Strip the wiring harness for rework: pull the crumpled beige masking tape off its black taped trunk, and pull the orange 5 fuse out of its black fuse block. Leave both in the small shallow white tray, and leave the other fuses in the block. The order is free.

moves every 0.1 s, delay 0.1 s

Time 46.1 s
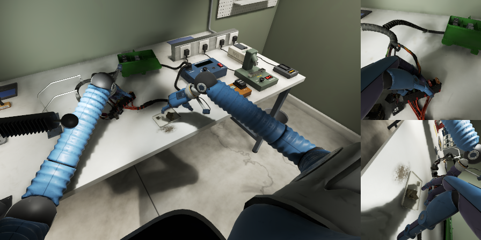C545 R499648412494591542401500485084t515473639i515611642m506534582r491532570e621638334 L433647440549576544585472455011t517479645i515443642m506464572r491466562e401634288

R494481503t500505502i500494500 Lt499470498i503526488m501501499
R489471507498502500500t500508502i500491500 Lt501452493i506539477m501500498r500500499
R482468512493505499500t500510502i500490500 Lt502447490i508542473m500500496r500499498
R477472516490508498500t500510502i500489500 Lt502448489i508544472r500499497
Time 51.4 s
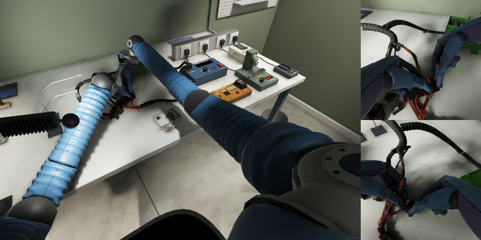C545 R436646449516577438423549541008t516523645i515557642m507536579r491532568e521609378 L434647440548576544585472455003t517468645i514438642m507463568r490464558e402635288

Rt499507500i501494498m500500496r500501496 L500509498
Rt498504500i500496499 L501512498t502454489
Rt498503500i500497499m500500496r500501497 L501514497
Rr500501498
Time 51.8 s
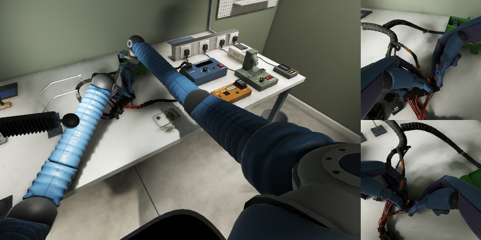C545 R436646450516577438423549541008t516524645i515557642m506536577r491533564e521609378 L434647440548576544585473454003t518468645i515438642m507463568r490464558e402635289

Rt499503500r500501499 L501514498t501454488i507550471m500500498
hold
hold
Rt499509500i501491497m501499497r500500501
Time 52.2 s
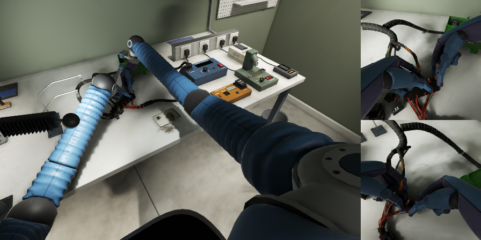C545 R436646450516577438423549541008t516524644i515558642m506537576r491534562e521608378 L434648440548576544584473454003t519468645i515438642m507463568r490464558e402635289

Rt500517500i502483494
Rt500526498i503476489m500500496r500501498
Rm500500496r500501497
Rt500526498i503476489r500501497
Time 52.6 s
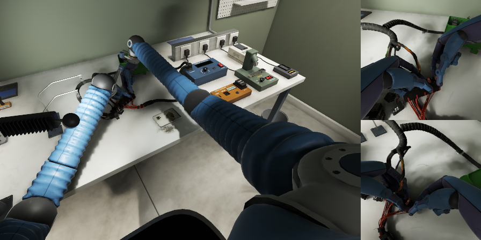C545 R436646450516577438423549541006t516526645i515556642m506537575r491534562e521608378 L434648440548576544584473454003t519468645i515438642m507463568r490464558e402635289

Rt500530497i504473487m501500496r500501497
R500497500t502537495i506467483
R495486502t502541493i506464480
R491476504t502544492i503462477m500500496
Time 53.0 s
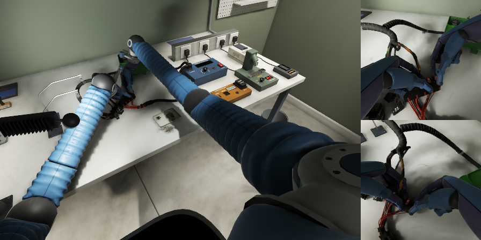C545 R436646450516577438423549541005t516527645i518556642m507537574r491535558e521608378 L434648440548576544584473454003t519468645i515438642m507463567r490464558e402635289

R493479504t502542492i505465479m500500496
Rt502539489i506467480m500500496
R499498499t498494499i499506503m500499499r500499502
Rt498497499i499503503m500496509r500496513
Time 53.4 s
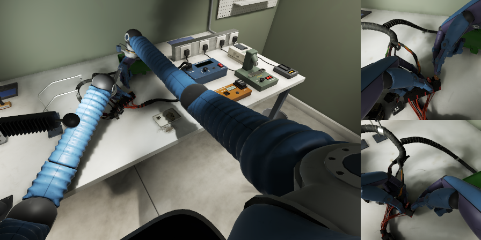C545 R434639452516577438423549541000t517539644i516548640m506538571r491535558e518603380 L434648440549576544584473454003t520468645i515438642m507463567r490464558e402635289

Rt498500499i499500502m500496509r500496512 L502512498
L499499499500500500500
Ri500495500
Rt499508499i502492496m500500502
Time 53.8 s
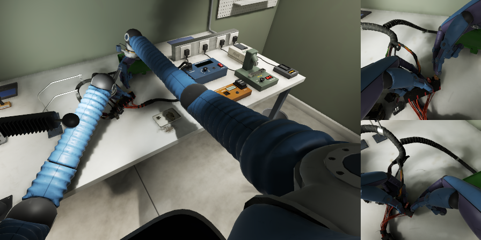C545 R433639452516577438423549541000t517536644i515550642m506535578r491531570e518603379 L433647440549576544584473453003t519468645i515438642m507463567r490464558e402635288

Rt500526496i504477488m500500499r500501497 L500500498
Rt502542489i507465477m500500496r500500496
Rt503544487i507465476r500500496
R500499498t502537490i505469480r500500498 L500501498
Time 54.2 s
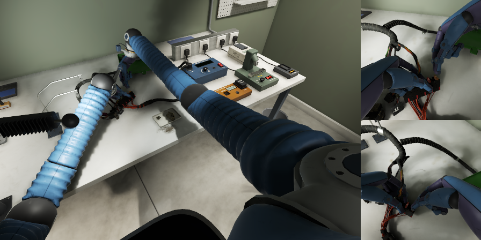C545 R433639451516577438423549541000t517539643i516548642m506535576r491532567e518604379 L433647439548576544584473454003t519468645i515437642m507463567r490464558e402635288

R501500497501501501500t500517497i503484490m500499500r500500501 L500503498
R502501497502501502500t499489501i501508499m500499503r500500504 L500504498
R502501497503502502500t499475500i500520501m500499505 L501506498
R501501497503502502500t499475500i499519502r500500503 L501508498
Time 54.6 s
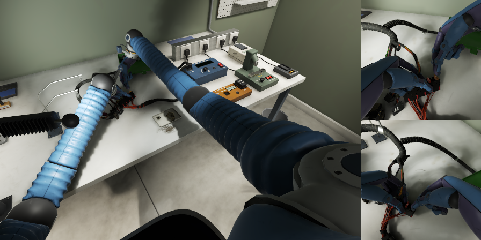C545 R434640451514579440423547543000t517536643i516551640m506535577r491531569e520606378 L434647439548575544584473454002t519468645i515437642m507463567r490464558e402636287

R501501497502501503500 L501509498
R501502498502501503500 L501511498
R501501498502502502500i499500500 L502512497
R501501498502502502500i500499500 L502513497
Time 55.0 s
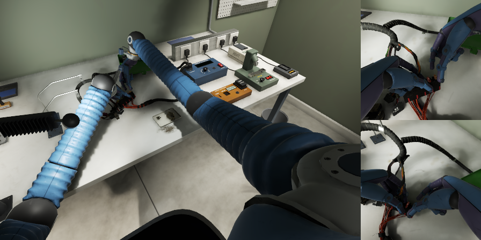C545 R434641451510581442422542547017t517519645i515569643m506534581r491531570e523610378 L433648440548575545584474453002t519468645i515437642m507463567r490464558e402636288

R501502497502502502500i500498500
R501502498502501502500
R501501498502501503500
R502502497502501502500
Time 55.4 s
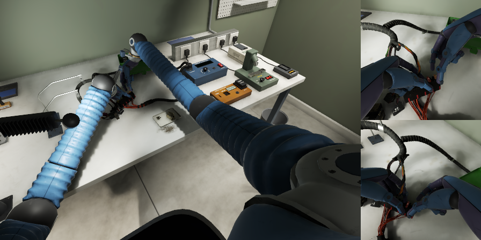C545 R434642450506583445422538550016t517519645i515567643m506534581r491531570e526614376 L433648440548576544584474453002t520467645i515437642m507463567r490464558e402636288

R503505497
R502505497i500499499
R502505497
R502504497
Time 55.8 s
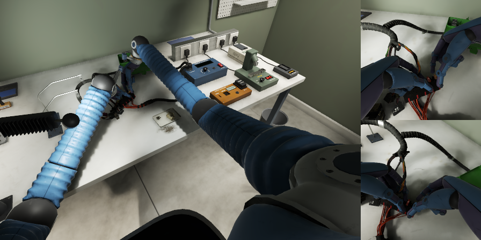C545 R435645450504584446422537551016t517519645i515566643m506534581r491531570e528617375 L433648440548576544584474453002t520467645i515437642m507463567r490464558e402636288

R502503498
R501502498
hold
hold
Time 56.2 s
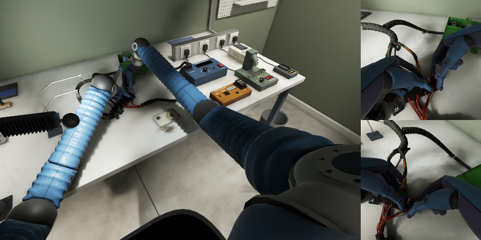C545 R436647449504584446422537551015t517519645i515566642m506534581r491531570e530619375 L433648440548576544584474453002t520467645i515437642m507463567r490464558e402636288

hold
R498499501498497499500t498498498i500498500
R496500502496494497500t498499499
R496499502497495498500t498501499i500496499m500500497r500500497
R498499500t499496498i500498500m499500500r501500500
